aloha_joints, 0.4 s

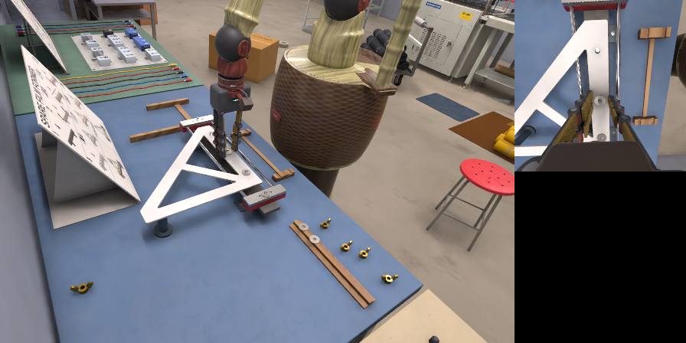R joints -23 12 45 102 3 21 99, 440 180 87, -1 2 -100, -98 -19 0, 32. Torso joints 318. Base. Camera 702 879 605, -36 -69 -63, -92 38 11
[-0.399, 0.201, 0.787, 1.784, 0.060, 0.363, 1.722, 0.24, 0.318, 0.000, 0.000, 0.000]

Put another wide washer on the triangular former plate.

[-0.447, 0.172, 0.767, 1.799, 0.052, 0.397, 1.777, 0.28, 0.318, 0.000, 0.000, 0.000]
